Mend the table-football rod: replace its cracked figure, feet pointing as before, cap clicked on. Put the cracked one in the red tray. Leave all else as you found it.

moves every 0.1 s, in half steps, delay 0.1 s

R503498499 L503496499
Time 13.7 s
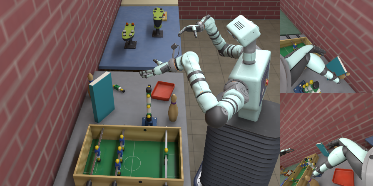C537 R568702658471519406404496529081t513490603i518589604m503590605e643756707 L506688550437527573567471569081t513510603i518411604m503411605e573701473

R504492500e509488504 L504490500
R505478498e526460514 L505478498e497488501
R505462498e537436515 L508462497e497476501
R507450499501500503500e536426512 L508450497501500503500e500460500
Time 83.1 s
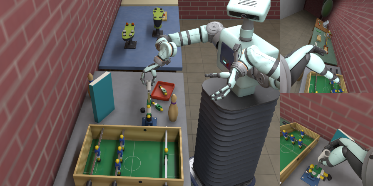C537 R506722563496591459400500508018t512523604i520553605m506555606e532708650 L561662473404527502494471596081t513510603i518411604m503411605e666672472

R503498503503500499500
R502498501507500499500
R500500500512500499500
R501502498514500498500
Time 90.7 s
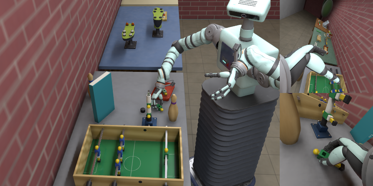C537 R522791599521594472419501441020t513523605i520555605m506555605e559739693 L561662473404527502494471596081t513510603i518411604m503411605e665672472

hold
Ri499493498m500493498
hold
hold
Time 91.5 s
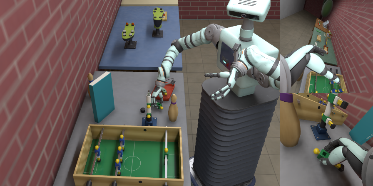C537 R521784598520594471418500442018t513524604i520555605m505555605e558737694 L561662473404527502494471596081t513510603i518411604m503411605e665672472

R498408490498514499500
R495402487500520500500
R494398484500524500500
R494398480500526500500
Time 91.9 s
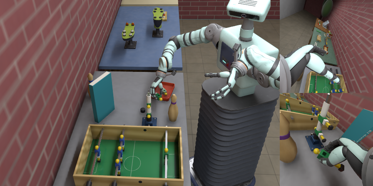C537 R520763595516593468411500455018t513524604i520555605m505555605e552730692 L561662473404527502494472596081t513510603i518411604m503411605e665672472

R491400476500526500500
R490402473501526498500
R487404466501528498500
R483410455502530501500
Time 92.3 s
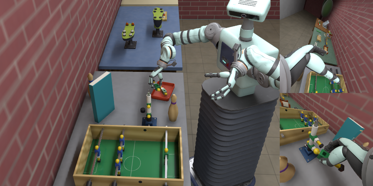C537 R518744590511593466404501471018t513524604i520555605m506555605e544722686 L561662473404527502494472596081t513510603i518411604m503411605e665672472

R478420443502530501500
R473428435500528500500
R471438429499526502500
R471448429499526502500t500512497
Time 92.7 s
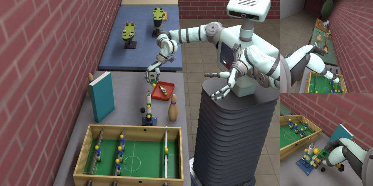C537 R511726574502594465400501496018t513524604i520555605m506555605e532707663 L561662473404527502494471596081t513510603i518411604m503411605e665672472

R477466441499520502500
R483484457499514502500
R490504480498510499500
R495518496
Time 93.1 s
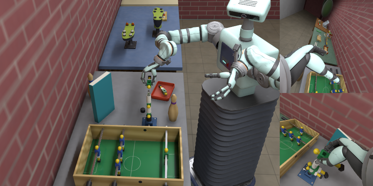C537 R506723564498594465400501508018t512524604i520555605m506555605e531702650 L561662473404527502494471596081t513510603i518411604m503411605e665672472

R499516502
R503504503499500502500
hold
hold
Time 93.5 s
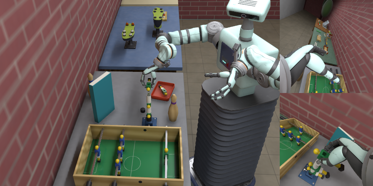C537 R506725564498594465400501508018t512524604i520555605m506555605e531704650 L561662473404527502494472596081t513510603i518411604m503411605e666672472

hold
hold
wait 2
R500496504
R502496505
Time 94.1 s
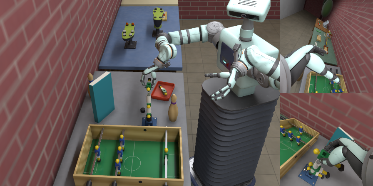C537 R506725564498594465400501508018t512524604i520555605m506555605e531704650 L561662473404527502494471596081t513510603i518411604m503411605e666672472

R502498505
hold
hold
hold
R501500503503498499500t500512496i500495499
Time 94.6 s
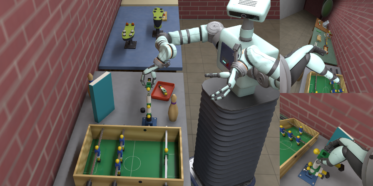C537 R506725564498594465400501508018t512524604i520555605m506555605e531704650 L561662473404527502494471596081t513510603i518411604m503411605e666672472

R501506503505498498500
R502512501505500498500
R502516501
R503518503
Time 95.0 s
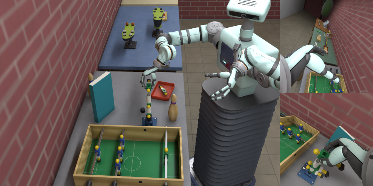C537 R506728564499595468400502508018t512524604i520555605m506555605e531705649 L561662473404527502494471596081t513510603i518411604m503411605e666672472

R503520503
R501520503
R501520503
R503520503
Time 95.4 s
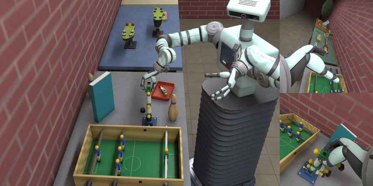C537 R506733564499595468400502508018t512524604i520555605m506555605e532707649 L561662473404527502494471596081t513510603i518411604m503411605e666672472

R503518503t501509498i499496499m500495498
Rt500503499i500499499m500498499
R502500505t500499500i500501500m500501500
Rt500499500i500501500m500501500
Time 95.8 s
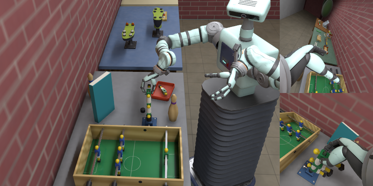C537 R506736564499595468400501508019t512524604i520555605m506555605e532710650 L561662473404527502494471596081t513510603i518411604m503411605e666672472

Rt500498500i500502500m500502500
Rt499498500i500502500m500503500
Rt500495500i500505500m500505500
hold
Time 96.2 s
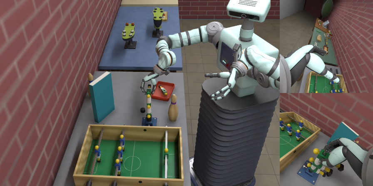C537 R506736564499595468400502508024t512522604i521558605m506558605e532710650 L561662473404527502494471596081t513510603i518411604m503411605e666672472

hold
hold
Rt500499500
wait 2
R503488512t500497500i499503500m500503500
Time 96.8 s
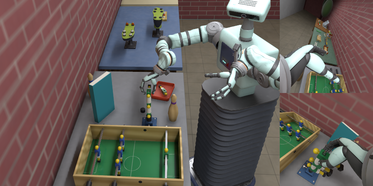C537 R506736564499595468400502508032t512518604i521562605m506562605e532710650 L561662473404527502494471596081t513510603i518411604m503411605e666672472

R503476528
R501464547500498500500t500493500i500506500m500506500
R498458563503494499500
R484468574506488501500
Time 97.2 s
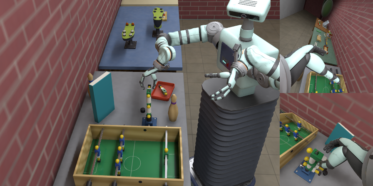C537 R506729573500595469400501506042t512512604i520567605m506567605e532706659 L561662473404527502494471596081t513510603i518411604m503411605e666672472

R472488580509480500500e511508571
R469518572511474501500
R472546555513470501500
R479570541514468502500
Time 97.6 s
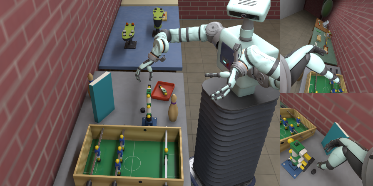C537 R500732587504597475401501490045t512510604i520568605m506568605e534708670 L561662473404527502494471596081t513510603i518411604m503411605e666672472

R486586531514468504500
R491596520513468506500
R495600515511468505500
R496600514511470505500
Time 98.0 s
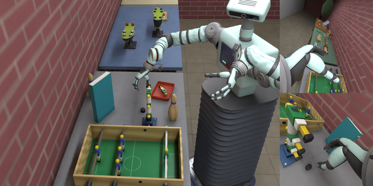C537 R497752593506599487406501466045t512510604i520568605m506568605e539719677 L561662473404527502494471596081t513510603i518411604m503411605e666672472

R496600514510470507500
R497596512510472507500
R498586510508476506500
R499562506505484504500
